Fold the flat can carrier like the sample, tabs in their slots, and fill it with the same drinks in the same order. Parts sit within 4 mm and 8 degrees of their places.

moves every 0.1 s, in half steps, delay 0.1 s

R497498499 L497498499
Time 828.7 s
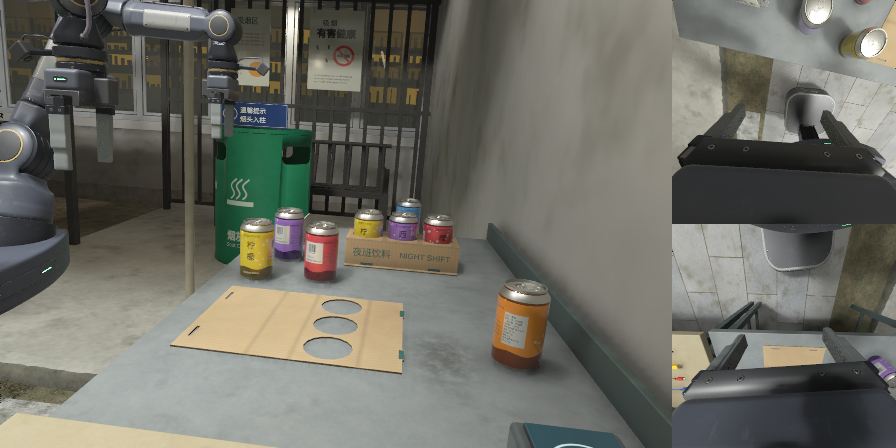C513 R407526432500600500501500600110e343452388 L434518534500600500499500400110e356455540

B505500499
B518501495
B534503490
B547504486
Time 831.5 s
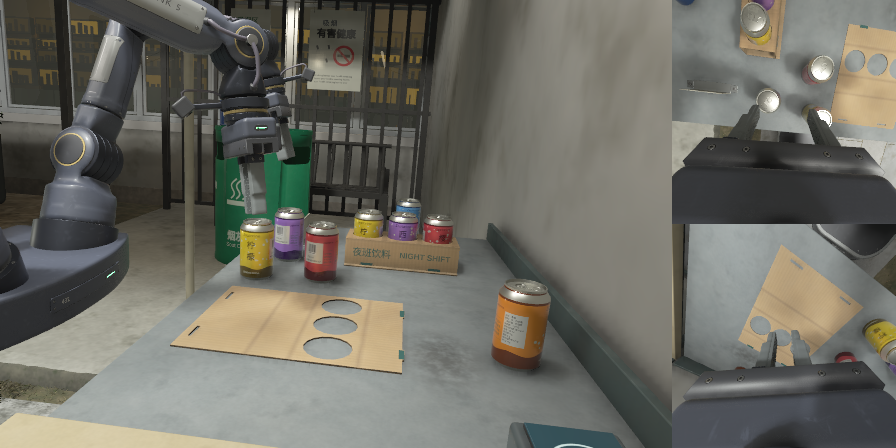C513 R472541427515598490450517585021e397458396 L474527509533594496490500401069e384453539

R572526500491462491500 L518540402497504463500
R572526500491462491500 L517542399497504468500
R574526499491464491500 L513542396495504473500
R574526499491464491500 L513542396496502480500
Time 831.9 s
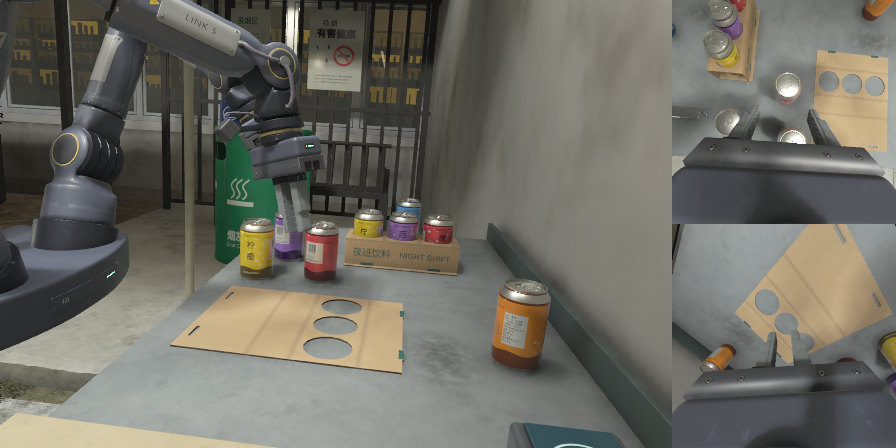C513 R488546427523597489430525567021e407463399 L478536488555583493487500401069e387453535

R572528500491462491500 L513542400499502485500
R575530501491462491500 L512544399499502489500
R581534503491462491500 L510546400
R584538501491464491500 L510546402500500500500
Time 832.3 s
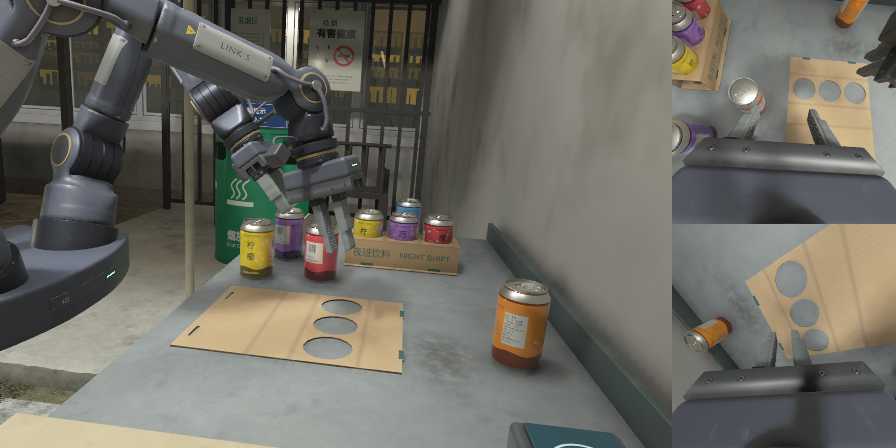C513 R504553427531594490416533544021e417471401 L481546467562578491485500401069e399454520

R588546499493466490500 L510548404499500503500
R589552498493468490500 L514552407499500503500
R587560497494472492500 L519558408
R573560498494480494500 L527562418500500500500
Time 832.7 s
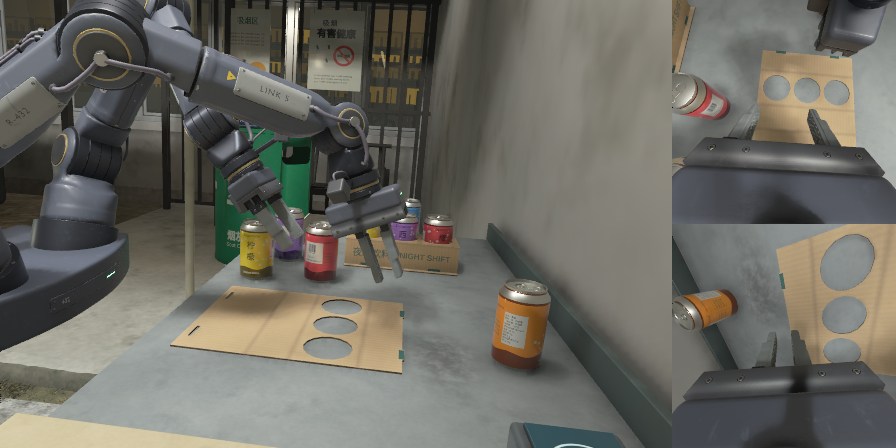C513 R523564427539592493410539520021e429485403 L484557446561579491486500401069e410460502

R552550500497490495500 L533564433499500498500
R533538498 L538566448500500496500
R514516497 L534552471499500494500e531546456
L527538486499500494500
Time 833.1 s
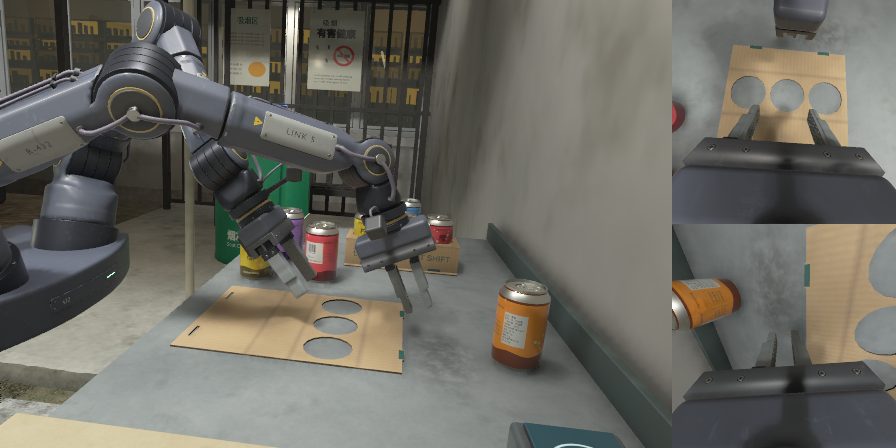C513 R534574426541591494410542513021e437499406 L491571433562578492486501401069e419471486

L513516500
R496498502
hold
hold
hold
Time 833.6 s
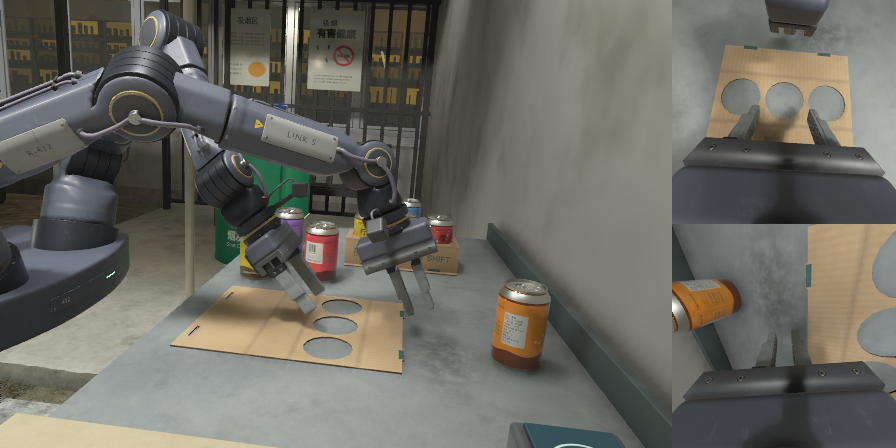C513 R534574426542591494410542514021e437500406 L494574432564577491486500401069e421475482

hold
R496498502
R495496503 L496496502
hold
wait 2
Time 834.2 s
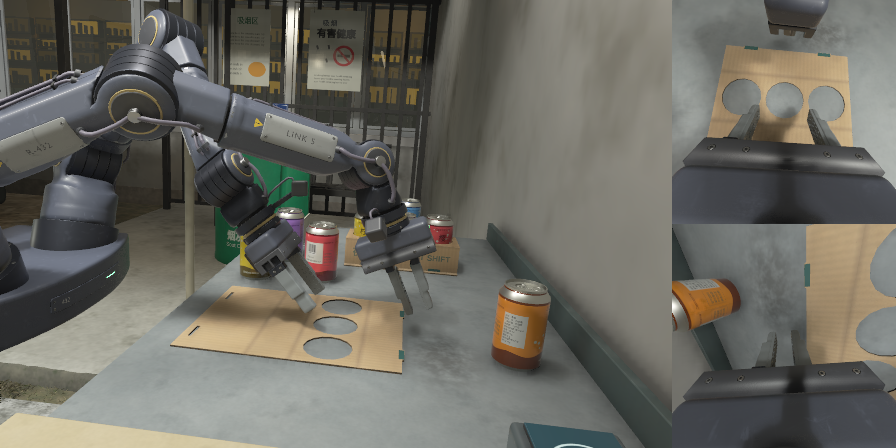C513 R534573426542591494410542514021e437499406 L494574432564577491486500401069e421475482

R496520500 L512520498
R493540499500498500500 L525540496
R495548498 L523546497
R496536500 L512534498
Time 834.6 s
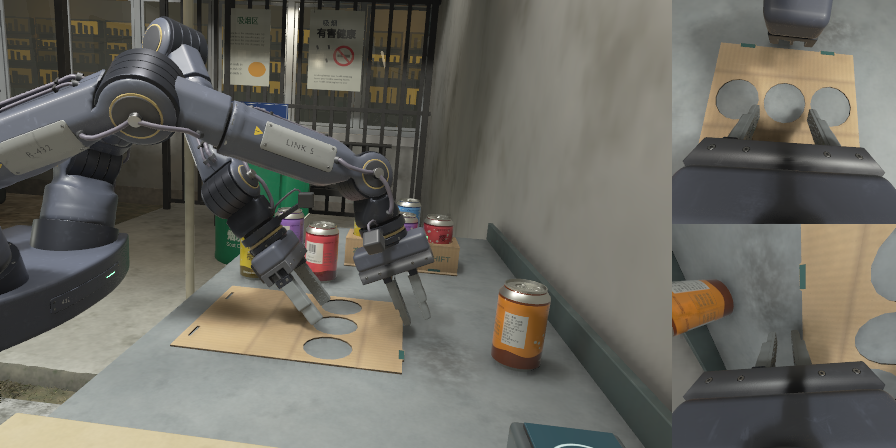C513 R533579426541591494410542513021e438501405 L497580431564577491486501401069e423478480

R490518503 L503526501
R486502503 L499522503
R481502503 L499524503
R481498503
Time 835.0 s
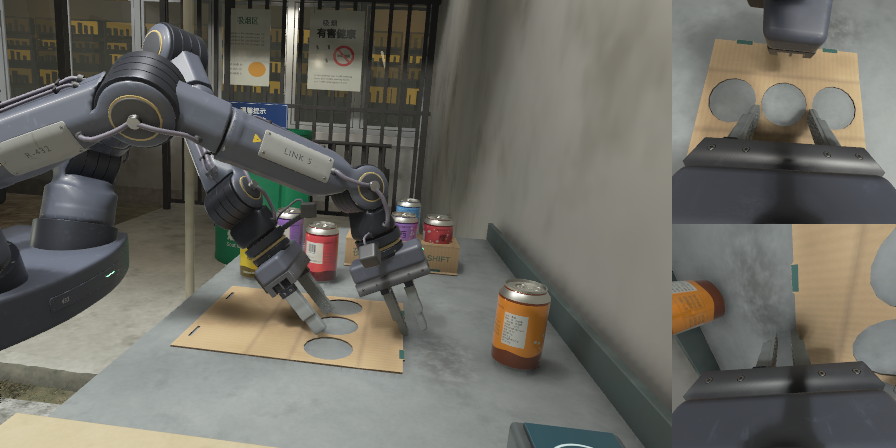C513 R532582426543590494411543513019e438502405 L498582431565576491486500401069e425481478

R482492505
R482482505500500509500
R480474504501500515500
R478470505503500519500
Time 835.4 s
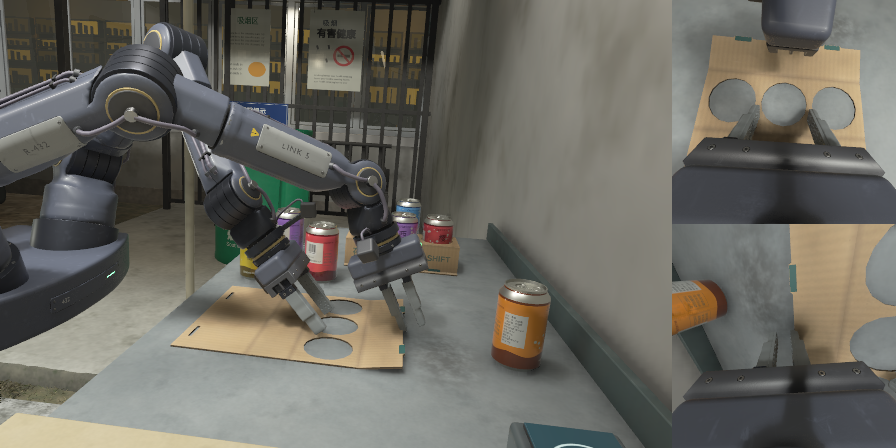C513 R532580426543590494411543513018e437500405 L498582431565576491486500401069e424481478

R473470505502500521500
R467472506504500525500
R465478507503500528500
R472486506504500525500
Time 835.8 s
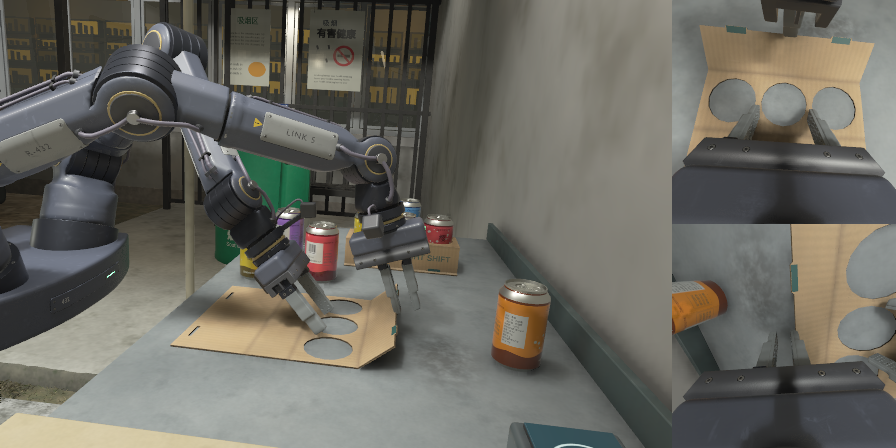C513 R528573427531595496406531514019e437500405 L498582431565576491486500401069e424481478

R495510503500500509500
R520532499499500489500
R526544498497500481500
R517542498498500483500 L496520502
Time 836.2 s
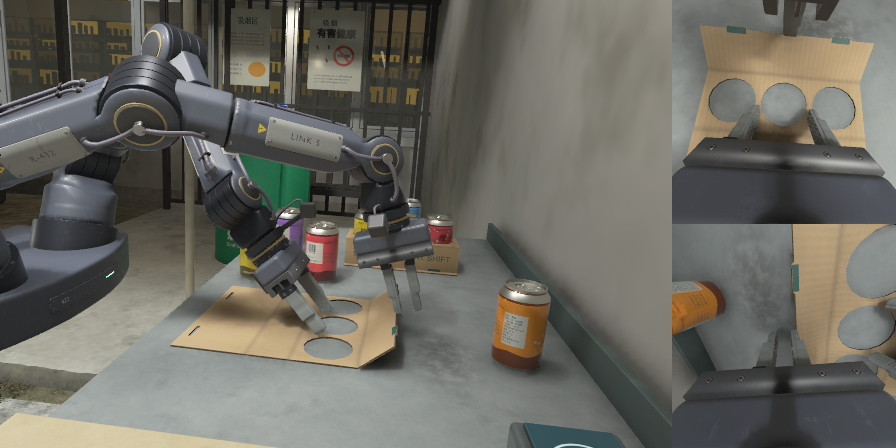C513 R530575426532595496406532513019e438503407 L498582431565576491486500401069e424481478

R504526500500500491500 L488500504
L473478505501500502500
L439470509498500496500
L412472513498500492500
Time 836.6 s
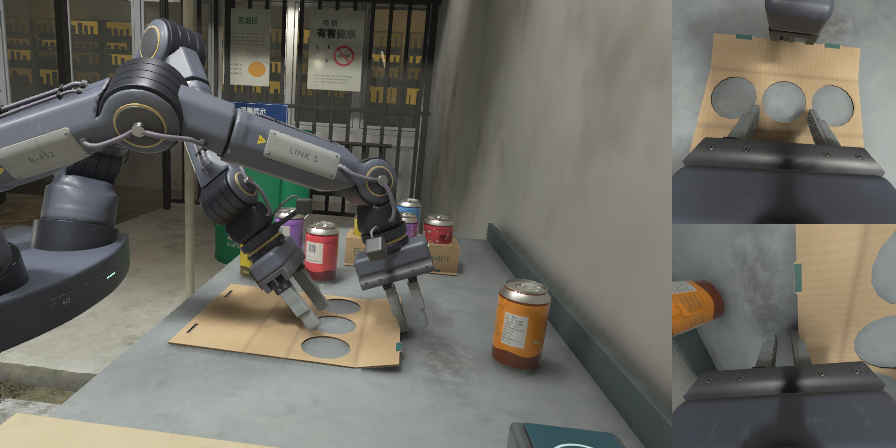C513 R532580426537593496408537513020e438503406 L495580431564576491486500401069e423479479

R496496502 L396486517499500489500e440456484
L398494517499500489500
L396498517499500489500
L397502516499498489500
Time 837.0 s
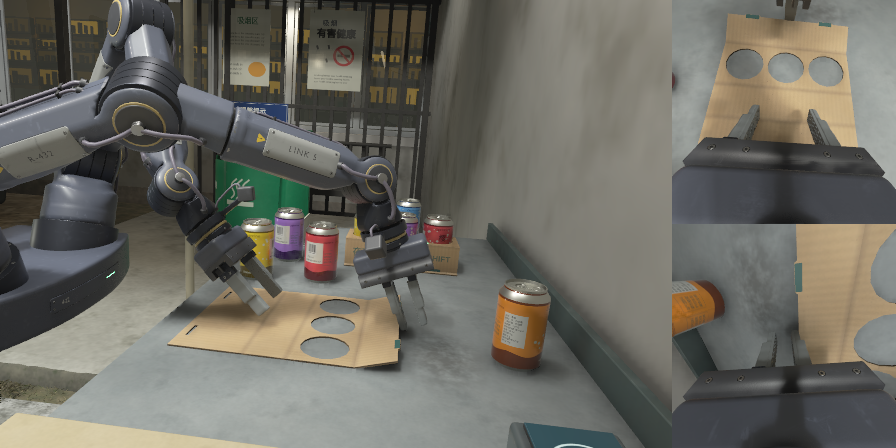C513 R532580426537593496408537513021e438503406 L473577435570571490485500401069e411470476

L409516512498498488500
L427532511498500488500
L458538506
L482536505e506528468
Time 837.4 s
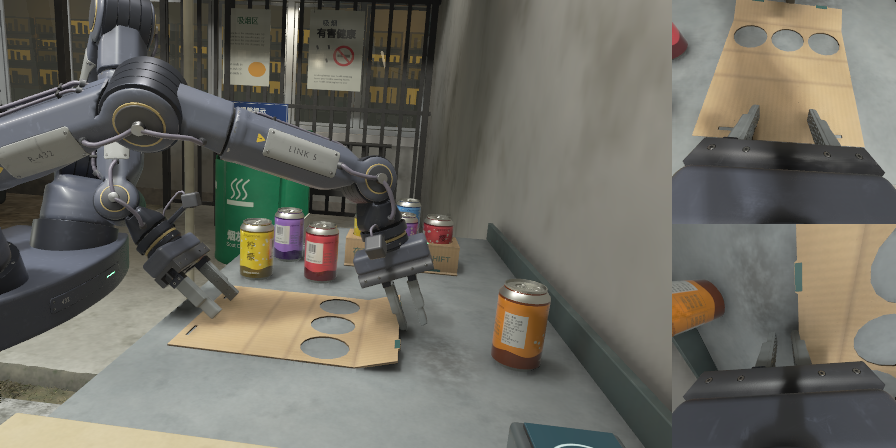C513 R532580426537593496408537513021e439503406 L458580437575565489485500401069e405469471

L495526503500500500500e505520479
L496526505
hold
hold
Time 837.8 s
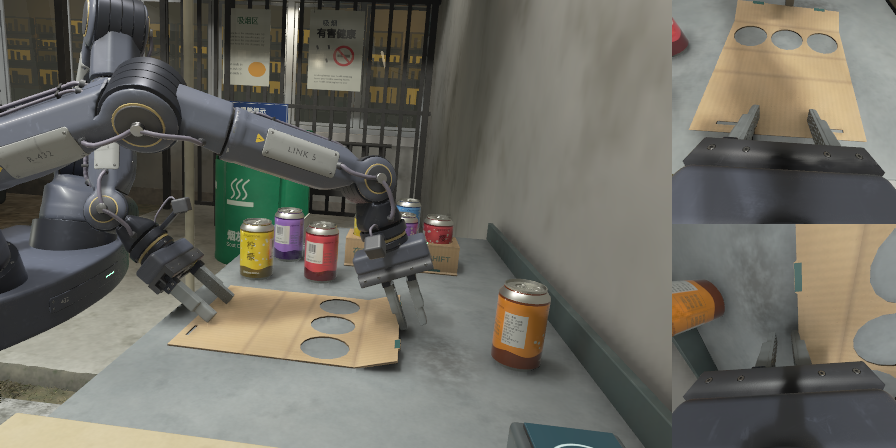C513 R532580426537593496408537513021e439503406 L456582437578561488485500401069e404471467

hold
hold
R500498500
hold
hold
R500498500
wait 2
R488490502498500505500
R474482502499502512500
